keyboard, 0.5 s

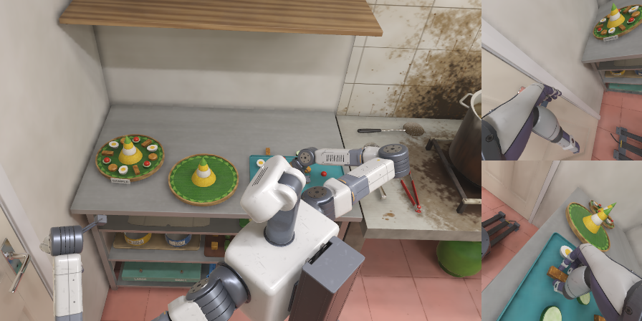R 205 1247 1145, 1 100 0, -100 1 1, 9, tips 15 29 124, 16 64 125, 6 43 74, -10 40 66, -21 39 60. L -452 1023 669, 0 100 0, 72 0 -70, 96, tips 15 12 123, 21 -106 124, 4 -106 125, -13 -107 122, -28 -104 102. Base. Camera 1268, 3 68 73, 100 -4 0

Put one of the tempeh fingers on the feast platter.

R> x9 thumb 1 4 -1 index 1 -6 -1 middle 0 0 -3 ring 0 0 -3 little 0 0 -1
